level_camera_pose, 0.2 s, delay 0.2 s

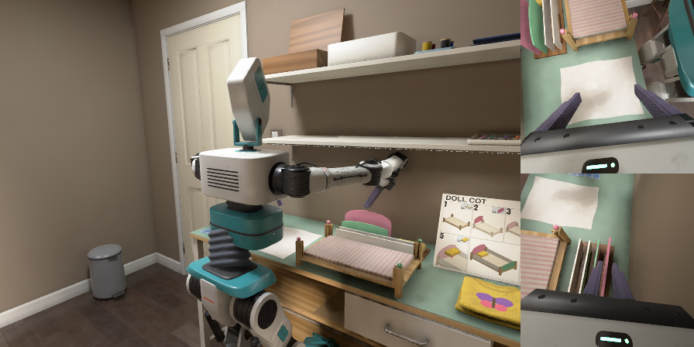R 499 436 1457, -38 86 33, 65 0 76, 22. L 36 432 1468, 31 91 -28, -67 0 -74, 128. Base. Camera 610, -1 18 98, 100 4 0
R625609614462586533565500576022 L509608617531591472433500426128 B500500500

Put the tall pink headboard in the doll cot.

R625614614462587533566500576022
